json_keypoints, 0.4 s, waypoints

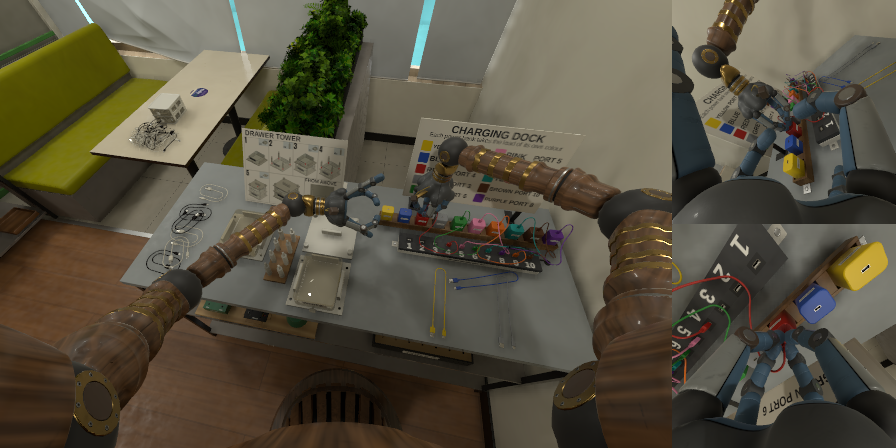R 739 -339 98, 2 2 -100, 99 -17 1, 1, tips 0 -11 178, 12 2 179, -3 10 179, -13 -3 178. L 652 -145 209, -9 -100 0, -100 9 0, 40, tips 0 30 163, 146 0 157, 0 -30 163, -146 0 157. Base. Head 0 54. Camera 111 -2 885, 58 0 -81, 0 -100 0
{"right": {"points": [737.2, -341.3, 217.7, 728.8, -337.5, 97.6, 749.6, -341.0, 97.9], "thumb": [0.0, -11.0, 177.7], "index": [11.8, 1.6, 178.5], "middle": [-2.6, 9.7, 178.8], "ring": [-13.4, -3.5, 178.2]}, "left": {"points": [662.9, -25.2, 208.8, 621.8, -141.9, 208.8, 682.0, -147.5, 208.8], "thumb": [0.0, 30.1, 162.7], "index": [146.1, -0.1, 157.3], "middle": [0.1, -30.0, 162.6], "ring": [-146.0, 0.2, 157.3]}, "base": [0.0, 0.0, 0.000], "head": [-0.002, 0.942]}

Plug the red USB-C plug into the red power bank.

{"right": {"points": [737.4, -340.5, 230.1, 704.2, -332.5, 109.7, 774.5, -344.4, 110.6], "thumb": [0.0, -36.1, 178.4], "index": [38.9, -0.1, 178.9], "middle": [0.3, 37.3, 178.5], "ring": [-41.8, 0.7, 178.9]}, "left": {"points": [667.0, 14.6, 208.5, 625.3, -102.0, 208.5, 686.1, -107.7, 208.5], "thumb": [0.0, 30.8, 162.1], "index": [145.8, -0.1, 157.6], "middle": [0.2, -30.1, 162.6], "ring": [-146.1, 0.2, 157.2]}, "base": [0.0, 0.1, 0.000], "head": [-0.001, 0.943]}
